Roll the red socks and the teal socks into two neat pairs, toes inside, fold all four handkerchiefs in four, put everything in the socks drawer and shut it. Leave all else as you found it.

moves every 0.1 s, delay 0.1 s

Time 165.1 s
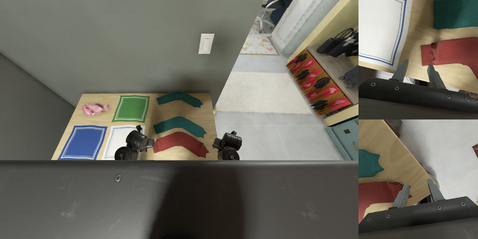C562 R557695297501600505587502450047e582641228 L450688301499599514600500506050e428641220 E500562

R461519499
R472518501
R488514500
R498511500
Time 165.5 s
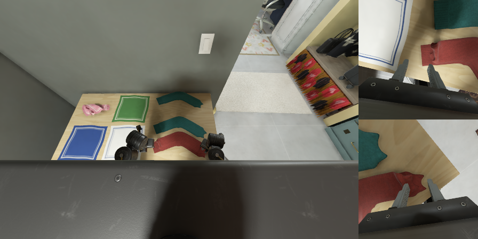C562 R544703297501600500584500445047e573642231 L450688301499599514600500506050e428641220 E500562

R500510500
R500510500
R500509500
R500506500
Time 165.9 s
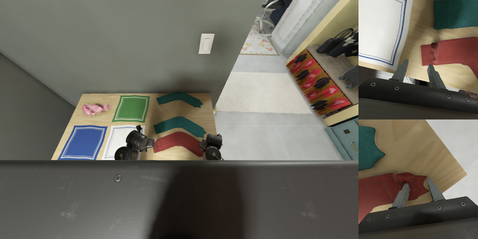C562 R543707297500600500584500446047e567642228 L450688301499599514600500506050e428641220 E500562

hold
hold
hold
R499503500502500503500
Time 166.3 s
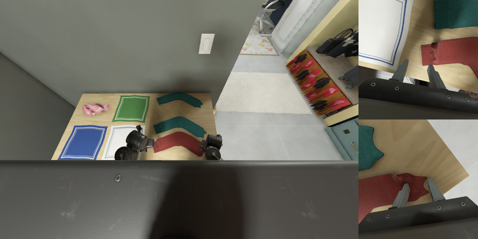C562 R544707297499600501584501445047e567642228 L450688301499599514600500506050e428641220 E500562

R499503500504500506491
R499502500
R497502501501500501482
R496503503
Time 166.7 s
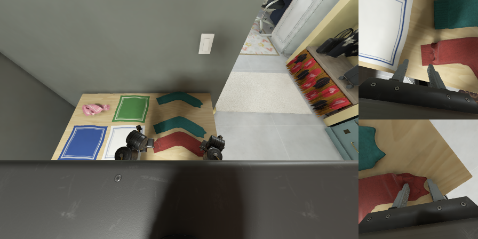C562 R543707297494600504584508446046e558641223 L450688301499599514600500506050e428641220 E500562

R496502503500500500488
R496502503
R497502503500500500490
R496502503
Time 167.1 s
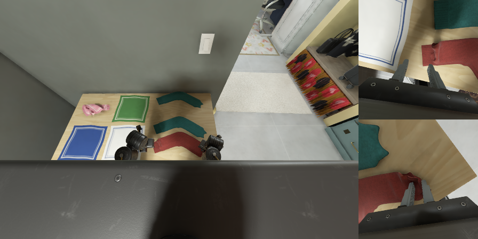C562 R541707298493600505584508446013e556642224 L450688301499599514600500506050e428641220 E500562

R496503503500500500490
R496503503
R497503502
hold
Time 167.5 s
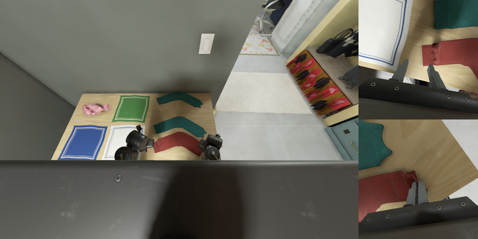C562 R540707299493600505584509446004e556642225 L450688301499599514600500506050e428641220 E500562

R499503501
hold
hold
hold
R497497503496500495500
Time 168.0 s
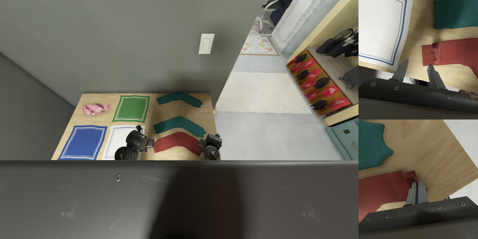C562 R539707300493600505584508446004e556642225 L450688301499599514600500506050e428641220 E500562

R495493503493500490500
R499490503491500487500
R500489501491500488500
R497490502490500487500
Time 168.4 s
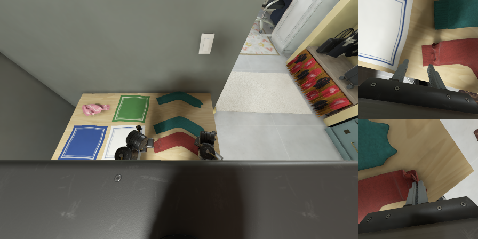C562 R538704300509599495583489446004e575642246 L450688301499599514600500506050e428641220 E500562

R494491502490500486500
R493492504490500485500
R493493506490500486500
R492498507490501486500e473495524
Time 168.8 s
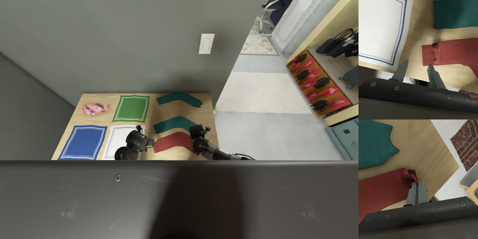C562 R535701302529594481579466449004e573639264 L450688301499599514600500506050e428641220 E500562

R491503507491501486500e467498511
R490506506492500487500e465499504
R490506506493500489500e466497505
R494504503495500493500e478497504
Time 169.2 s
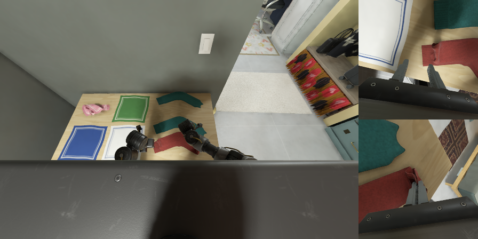C562 R531703305546583470570445454004e558638268 L450688301499599514600500506050e428641220 E500562

hold
hold
hold
hold
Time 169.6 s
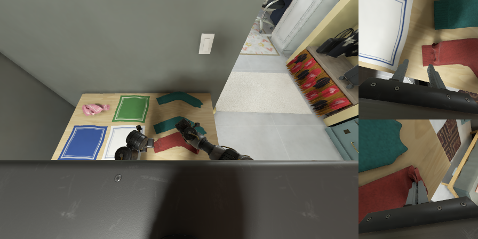C562 R531703305548582468568443455004e556638268 L450688301499599514600500506050e428641220 E500562

hold
hold
R499500500
hold
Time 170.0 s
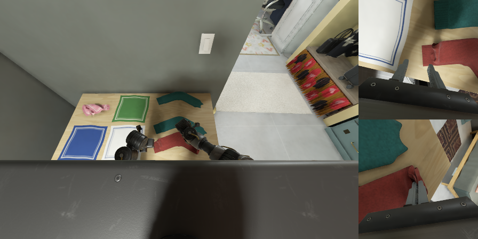C562 R531703305548582468568443455004e556638268 L450688301499599514600500506050e428641220 E500562

hold
hold
R495500503501500502500
R491501506503500504500
R489502507503500505500
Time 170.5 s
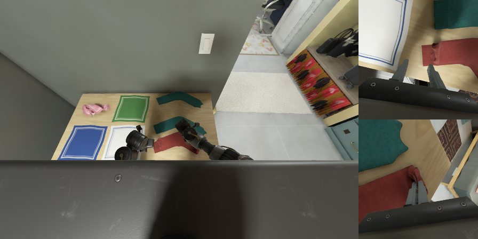C562 R529703306546583469570445454004e555638268 L450688301499599514600500506050e428641220 E500562

R489502507503500505512
R491500505
R493498504501500501518
R494498504
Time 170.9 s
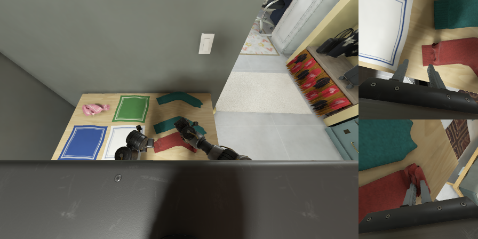C562 R525704308542586472572450453023e553637269 L450688301499599514600500506050e428641220 E500562

R494498505
R493499505502500502500
R492500505503500505500
R492500505504500506500
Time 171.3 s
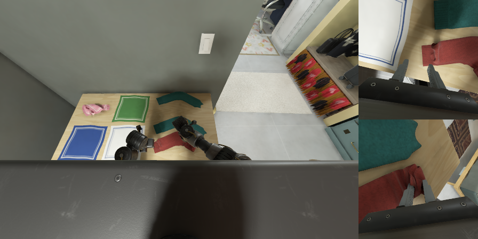C562 R522703310540588474573452452024e552637269 L450688301499599514600500506050e428641220 E500562

R491499506505500507506
R489494507507500510500
R489489507509500514509
R500485499510499516500
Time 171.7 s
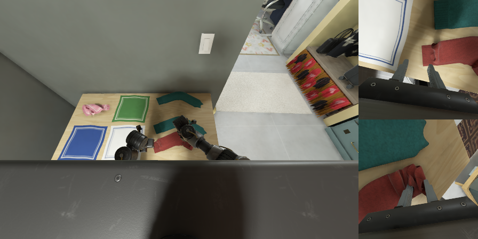C562 R518701313528594482579466448037e554639265 L450688301499599514600500506050e428641220 E500562

R514483491510500516509
R522481485510500515500
R522482485510500514500
R514489491507500509500
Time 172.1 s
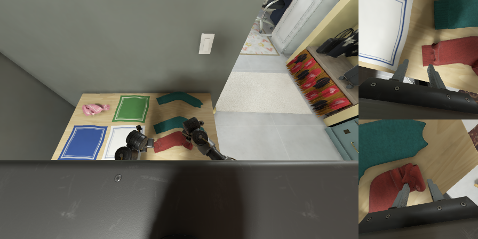C562 R522695310508599494583490446048e563642251 L450688301499599514600500506050e428641220 E500562

R505496497
hold
R500501500
hold
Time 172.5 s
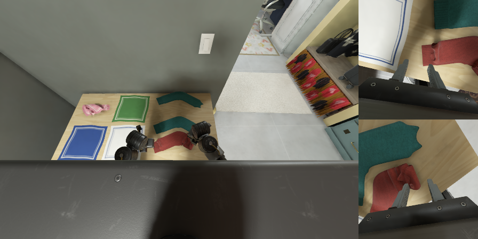C562 R526692308500600500584500445048e567643243 L450688301499599514600500506050e429641220 E500562

hold
R501500499
R501500499
hold
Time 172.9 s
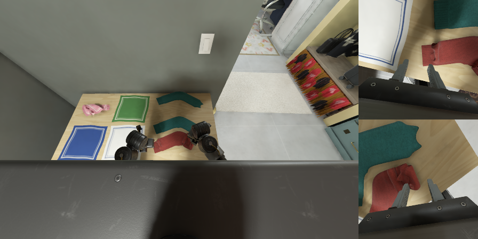C562 R526692308500600500584500445048e567643243 L450688301499599514600500506050e428641220 E500562

hold
hold
R497510503502498503496
R493519507503496506493
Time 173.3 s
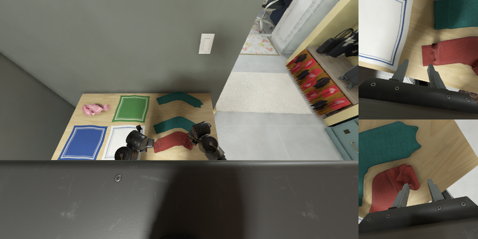C562 R526692308500600501584501445048e566643242 L450688301499599514600500506050e428641220 E500562

R491523508504495507500
R491523508505495507500
R494522504
R498520501
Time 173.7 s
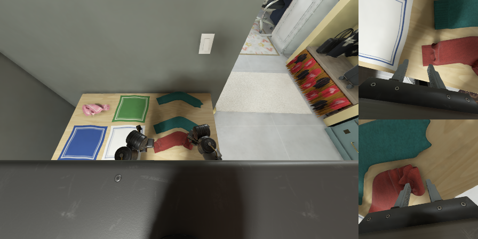C562 R523702311490599505587511451041e557643236 L450688301499599514600500506050e428641220 E500562

R501515500
R500510500
hold
R500502500500500500491
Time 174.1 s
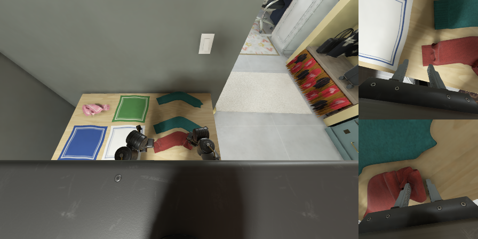C562 R522707311489599506587512452041e555643236 L450688301499599514600500506050e428641220 E500562

R499502501
R497502502500500500487
R496503502
R496503502499500499490
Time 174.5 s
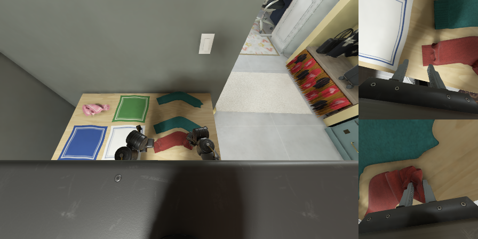C562 R521707312489599507587513452022e555643237 L450688301499599514600500506050e428641220 E500562

R495503502
R496503502499501500494
R496503502500500500494
R496503502500500500500
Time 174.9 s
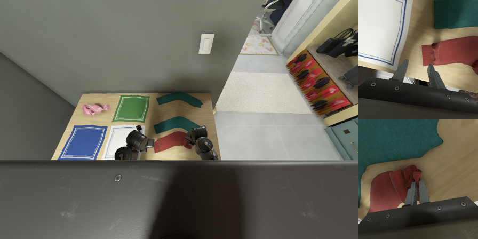C562 R519707313489599506586513451007e554643238 L450688301499599514600500506050e428641220 E500562

hold
R499503501
hold
hold
R502498499496500494500
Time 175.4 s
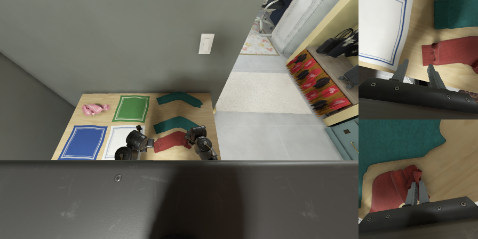C562 R519707313489599506587513452007e554643239 L450688301499599514600500506050e428641220 E500562

R505494498493500489500
R508494496495501491500
R510494495
R511494493499501499500
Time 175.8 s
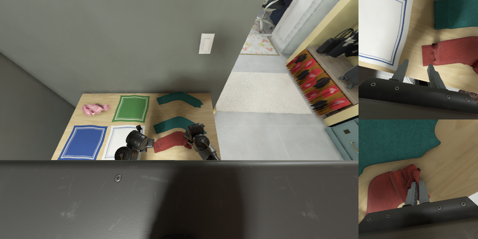C562 R521705311500600500587500451007e561643244 L450688301499599514600500506050e428641219 E500562

R511494492500502500500
R511495493
R510496495500501500500
R506498497
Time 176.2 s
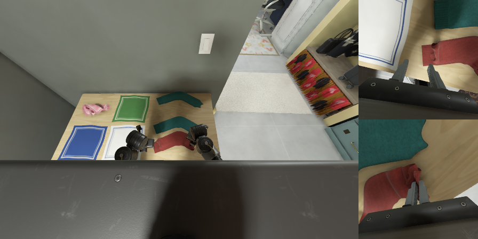C562 R526702309500600501586500449007e564643242 L450688301499599514600500506050e428641220 E500562

hold
hold
hold
hold
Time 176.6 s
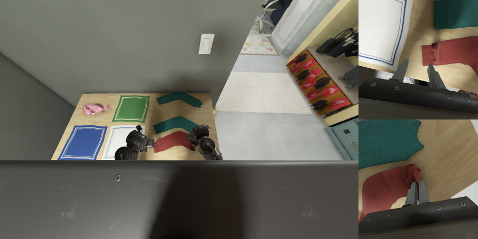C562 R527702309500600500586500449007e564643241 L450688301499599514600500506050e428641220 E500562

hold
R500500502
R500500502500501500500
hold
hold
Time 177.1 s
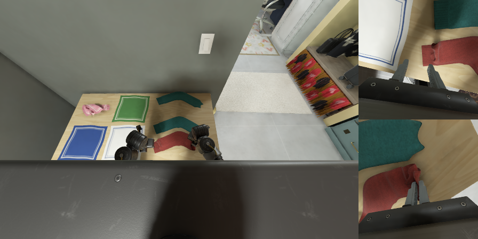C562 R527702309500600500585500448007e564643242 L450688301499599514600500506050e428641220 E500562

R496497502497500496500
R492493504495500492500
R491492506494500490500
R490493507493500489500
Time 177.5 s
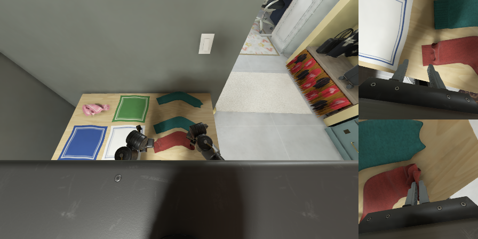C562 R524700310507600496585492448007e564642251 L450688301499599514600500506050e428641220 E500562

R485495510493500489500
R479499513493500490500
R477506513493500489500
R480509512493500488500
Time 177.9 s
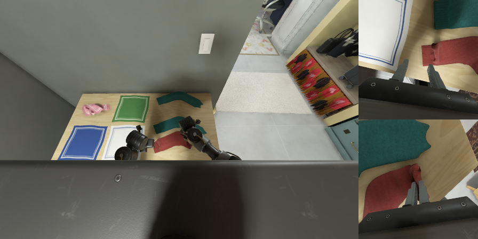C562 R518699315523596486582473450007e554638267 L450688301499599514600500506050e428641220 E500562

R488506507495500492500
hold
hold
hold
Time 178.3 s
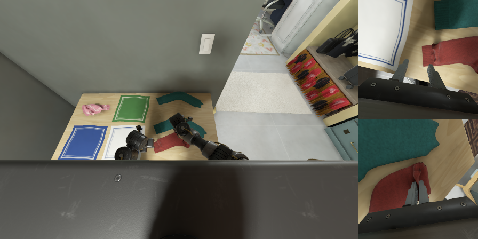C562 R514702317532593480579462452006e547635272 L450688301499599514600500506050e429641220 E500562

hold
hold
hold
R499500500
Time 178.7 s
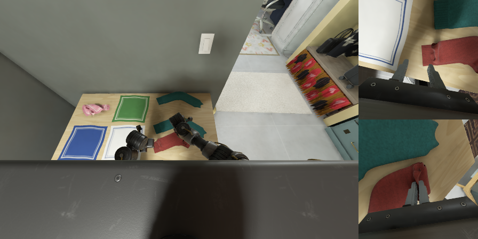C562 R514702317532593481579463452006e547635272 L450688301499599514600500506050e428641220 E500562

hold
hold
hold
hold
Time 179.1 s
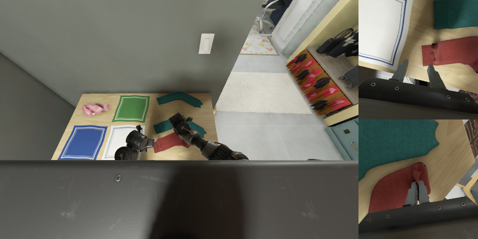C562 R513702317532593481579463452006e547635272 L450688301499599514600500506050e428641220 E500562

hold
hold
hold
R497501502503500505510
R494502504506500510524
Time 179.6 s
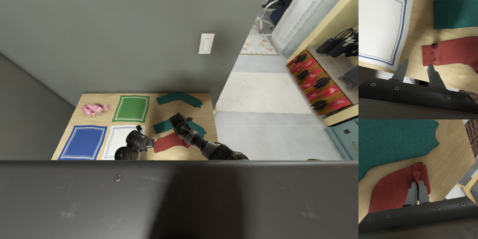C562 R513702317529594482580466451011e548636271 L450688301499599514600500506050e428641220 E500562

R492502505508500512500
R492501504507500512507
R492500505506500509500
R491500506505500507500
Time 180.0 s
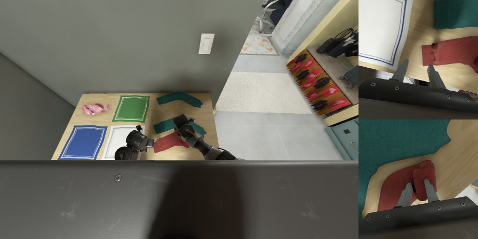C562 R509702320514599492584484449032e550638265 L450688301499599514600500506050e428641220 E500562

R490501506504500506500
R490501506503500505503
R491501506503500505500
R491499505503500505500
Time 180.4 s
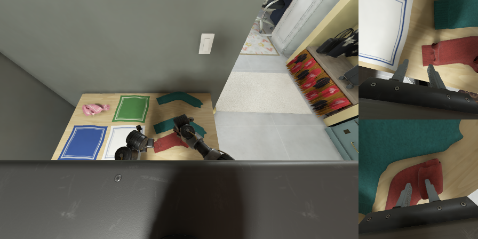C562 R505703322506600496585493448035e548639262 L450688301499599514600500506050e428641220 E500562

R493493504503500504500
R495487502502500503505
R497484502501500502500
R500484500502499503500
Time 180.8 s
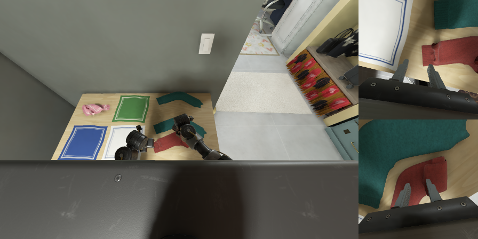C562 R503698323501600499585499448040e548639261 L450688301499599514600500506050e428641220 E500562

R515488492503498505500
R531493482503496507504
R540496477504496508500
R542496475504495509500
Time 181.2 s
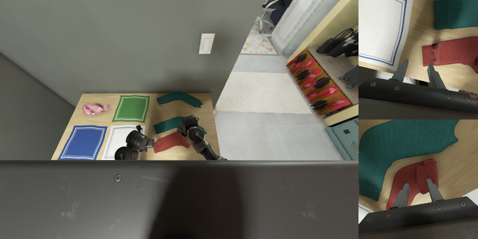C562 R513694317491600504587510452044e555642247 L450688301499599514600500506050e428641220 E500562

R541496476504495508500
R537496478504496507500
R524498486503497504500
R510500494501499501503e496499490
